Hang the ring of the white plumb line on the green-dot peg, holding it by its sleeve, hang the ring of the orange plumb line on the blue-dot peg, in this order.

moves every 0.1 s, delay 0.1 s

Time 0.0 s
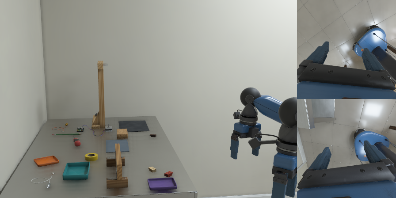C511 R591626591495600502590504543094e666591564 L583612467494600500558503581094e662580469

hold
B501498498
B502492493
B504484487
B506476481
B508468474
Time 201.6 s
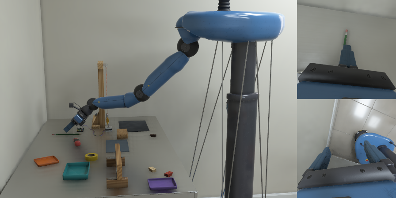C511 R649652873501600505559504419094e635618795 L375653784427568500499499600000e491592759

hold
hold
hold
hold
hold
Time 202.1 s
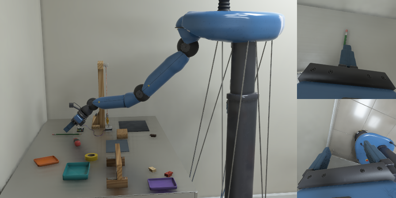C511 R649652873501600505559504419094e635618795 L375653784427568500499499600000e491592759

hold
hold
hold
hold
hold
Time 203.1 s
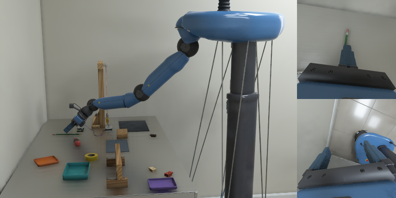C511 R649652873501600505559504419094e635618795 L375654783426568499498500600000e491592759

L501502500
hold
L500501498
L500501497
L500501495
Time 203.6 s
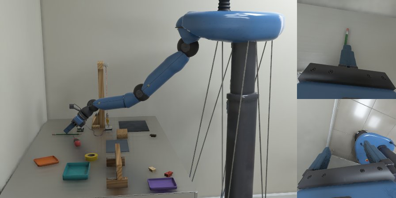C511 R649652873501600505559504419094e635618795 L375655783427568499498500600000e490591759

L500501494
L500501493
L500501494
L500501496
L500501497
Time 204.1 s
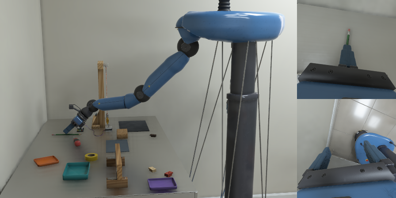C511 R649652873501600505559504419094e635618795 L375654780427568499498500600000e491593757

hold
L500501499
hold
hold
hold
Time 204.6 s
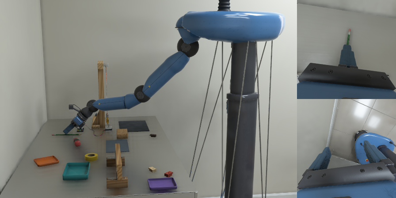C511 R649652873501600505559504419094e635618795 L375655779427568499498500600000e491593757

hold
hold
hold
hold
hold
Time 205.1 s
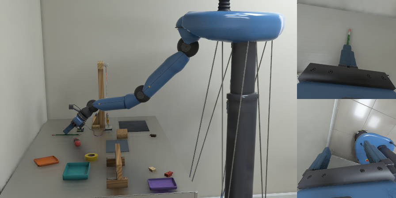C511 R649652873501600505559504419094e635618795 L375655779427568499498500600000e491593757

hold
hold
hold
hold
hold
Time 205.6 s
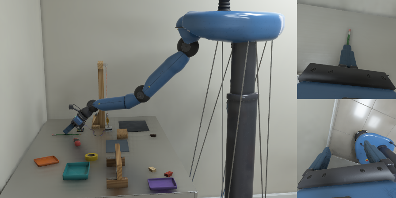C511 R649652873501600505559504419094e635618795 L375655779427568499498500600000e491593757

hold
hold
hold
hold
hold
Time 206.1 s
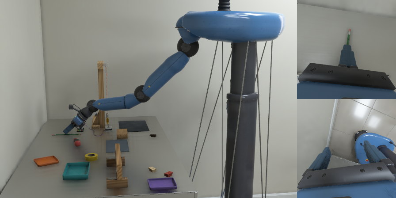C511 R649652873501600505559504419094e635618795 L375655779427568499498500600000e491593757

hold
hold
hold
hold
hold
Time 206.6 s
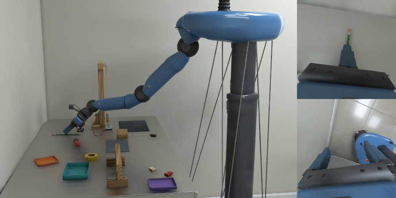C511 R649652873501600505559504419094e635618795 L375655779427568499498500600000e491593757

hold
hold
hold
hold
hold
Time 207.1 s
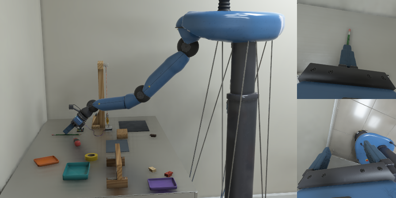C511 R649652873501600505559504419094e635618795 L375655779427568499498500600000e491593757

hold
hold
hold
hold
hold
